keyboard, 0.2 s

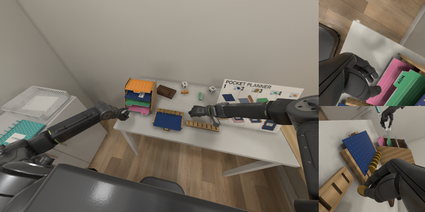R 224 597 399, -4 93 37, -98 -11 16, 0, tips 12 32 105, 19 45 106, 5 45 105, -8 35 47, -18 35 43. L -212 567 418, 49 35 79, 19 -94 30, 14, tips 13 -26 104, 20 -53 105, 5 -53 105, -9 -34 55, -18 -33 50. Base. Camera 1467, 0 78 63, 100 0 0

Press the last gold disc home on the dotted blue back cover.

R> a32 f1 w15 k1 x1 L> x1
